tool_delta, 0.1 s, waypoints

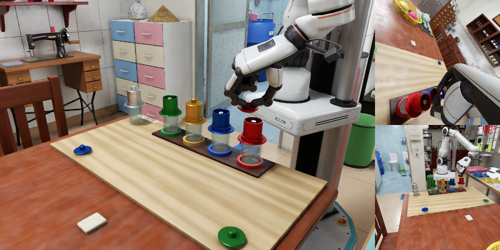R 156 256 742, -7 95 29, -100 -8 2, 1, tips 24 50 154, 26 81 157, 9 64 89, -14 61 80, -31 59 72. Camera 1189, 0 38 92, 100 1 0

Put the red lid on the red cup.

R510484506501500500499t501512494i502487493m500500501r499499500l501499501
